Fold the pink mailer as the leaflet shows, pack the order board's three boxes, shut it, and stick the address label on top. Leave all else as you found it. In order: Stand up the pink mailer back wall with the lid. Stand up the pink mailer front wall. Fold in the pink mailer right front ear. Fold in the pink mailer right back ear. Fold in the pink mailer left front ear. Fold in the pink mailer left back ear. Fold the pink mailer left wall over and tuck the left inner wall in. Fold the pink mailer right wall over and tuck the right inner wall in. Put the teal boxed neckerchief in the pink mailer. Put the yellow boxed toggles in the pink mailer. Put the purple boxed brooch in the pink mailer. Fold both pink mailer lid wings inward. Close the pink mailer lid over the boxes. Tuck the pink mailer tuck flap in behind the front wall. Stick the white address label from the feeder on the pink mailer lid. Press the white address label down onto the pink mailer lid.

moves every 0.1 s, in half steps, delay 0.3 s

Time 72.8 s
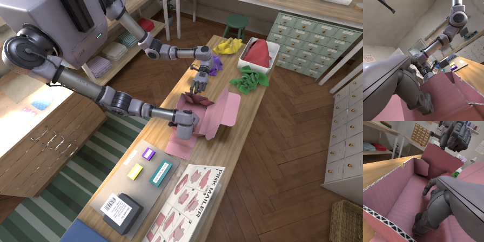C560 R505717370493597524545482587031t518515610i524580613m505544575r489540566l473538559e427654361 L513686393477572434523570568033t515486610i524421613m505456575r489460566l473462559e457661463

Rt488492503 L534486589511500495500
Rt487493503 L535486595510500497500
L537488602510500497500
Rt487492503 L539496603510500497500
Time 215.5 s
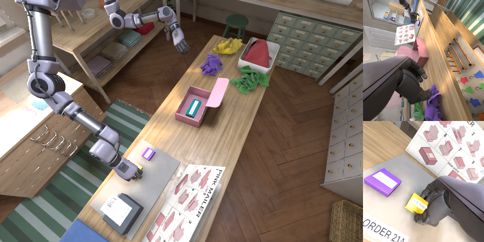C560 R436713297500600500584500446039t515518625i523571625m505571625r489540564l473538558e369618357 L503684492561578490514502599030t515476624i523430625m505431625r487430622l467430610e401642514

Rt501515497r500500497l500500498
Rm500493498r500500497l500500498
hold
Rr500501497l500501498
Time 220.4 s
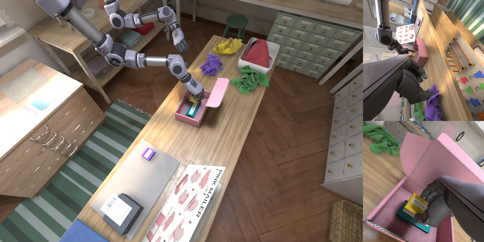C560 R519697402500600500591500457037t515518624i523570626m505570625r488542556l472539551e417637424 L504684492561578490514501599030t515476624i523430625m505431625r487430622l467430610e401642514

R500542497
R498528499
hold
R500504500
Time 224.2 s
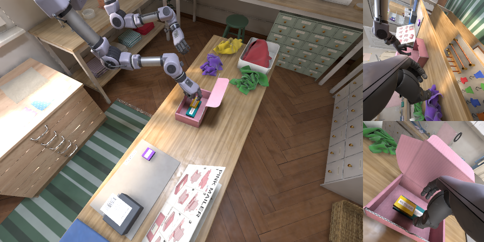C560 R510689396501600500590499457063t515508625i524586626m505586625r489540566l473538560e407641421 L503684493561579490514502599030t515476624i523430625m505431625r487430622l467430610e401642514

R425494403
R433498412499502502500
R442502423500506500500
R448506429500508500500
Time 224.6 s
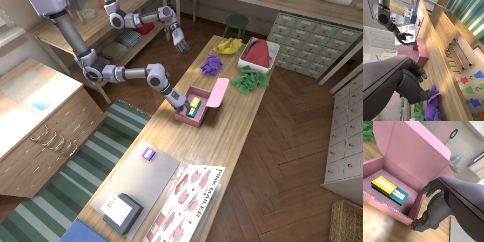C560 R492687374501600500590499457076t515501625i525592626m505592625r489540566l473538560e390643400 L503684492561579490514502599030t515476624i523430625m505431625r487430622l467430610e401642514

R444506427500508500500
R444506427500508500500
R446506428500508500500
R449506431500508500500
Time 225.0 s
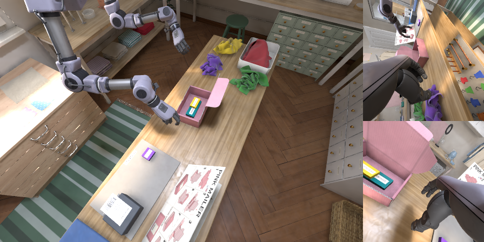C560 R479687357500600500589500454076t515501625i525592626m505592625r489540566l473538560e376637382 L503684492561579490514502599030t515476624i523430625m505431625r487430622l467430610e401642514

R448504429500506500500
R444506427500506500500
R446506428500508500500
R448506429500508500500
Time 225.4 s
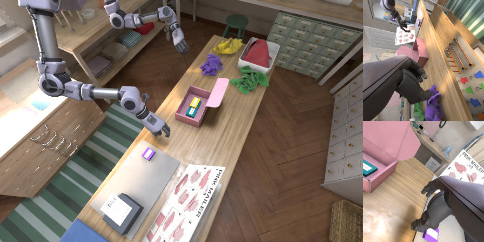C560 R467689341501600500586500449076t515501625i525592626m505592625r489540566l473538560e366626367 L503684492561579490514502599030t515476624i523430625m505431625r487430622l467430610e401642514

R451504435499508502500
R469502458
R491502486
R500502500
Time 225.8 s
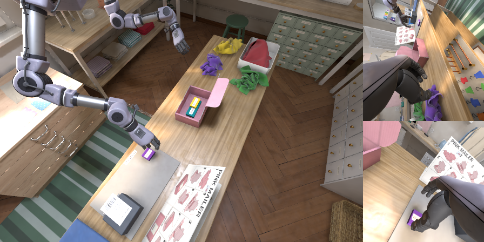C560 R454690324500600500583500444076t515501625i525592626m505592625r489540566l473538560e359610353 L503684492561579490514502599030t515476624i523430625m505431625r487430622l467430610e401642514

hold
R498508499
R498548496500496500500
R498588496500492500500
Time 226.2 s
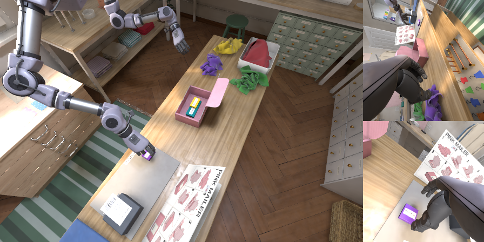C560 R452690321500600500582500443076t515501625i525592626m505592625r489540566l473538560e358608352 L503684492561578490514502599030t515476624i523430625m505431625r487430622l467430610e401642514

R499594502
R500576503
R500550500
R500532500
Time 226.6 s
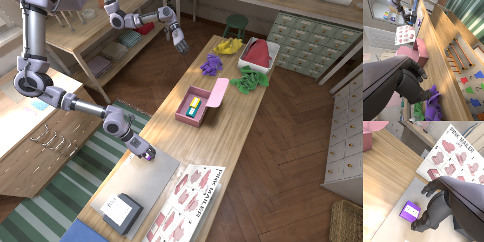C560 R451700320500600500584500445076t515501625i525592626m505592625r489540566l473538560e361617359 L503684492561578490514502599030t515476624i523430625m505431625r487430622l467430610e401642514

R498516499
hold
hold
R500500500
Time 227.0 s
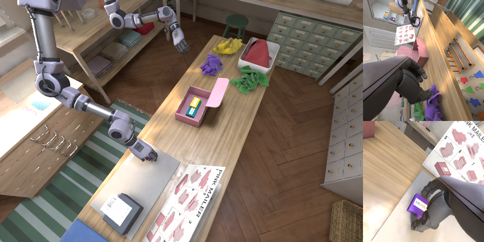C560 R451712320500600500584500446076t515501625i525592626m505592625r489540566l473538560e367626367 L503684492561578490514502599030t515476624i523430625m505431625r487430622l467430610e401642514

Rt500501500m500498500
Rt500504500i500496500m500495500
Rt500508500i499493500m500491500
Rt500510500i499490500m500490500
Rt500511500i499489500m500489500
Rt500510500i499489500m500489500
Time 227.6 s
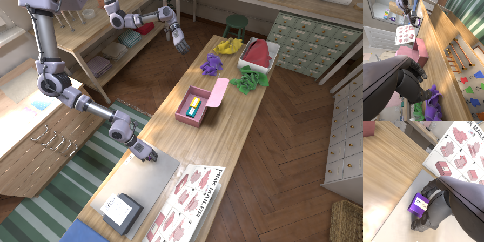C560 R451713320500600500584500446073t515502625i525591626m505590625r489540566l473538560e367627367 L503684492561578490514502599030t515476624i523430625m505431625r487430622l467430610e401642514

Rt500509500i500496500m500495500
Rt500498500i500496500m500500499
Rt500503499i500497499m500498499
Rt501509499i500494499m500494499r500500498l500500498
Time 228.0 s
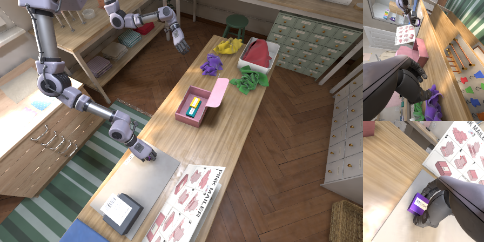C560 R451713320500600500584500446049t515514625i523578626m505577625r489540566l473538560e367627367 L503684492561578490514502599030t515476624i523430625m505431625r487430622l467430610e401642514

Rt501515498i500494499m500492499r500500497
Rm500494499l500500497
Rt501516498i499492499m500492498r500500497
Rr500500497l500500498
Rl500500498
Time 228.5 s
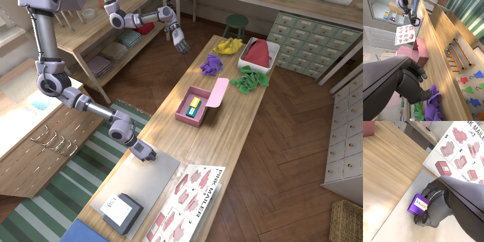C560 R451713320500600500584500446045t515515624i523575625m505575625r489540563l473538558e367627367 L503684492561578490514502599030t515476624i523430625m505431625r487430622l467430610e401642514

Rr500501497l500500498
hold
Rr500501497l500501498
hold
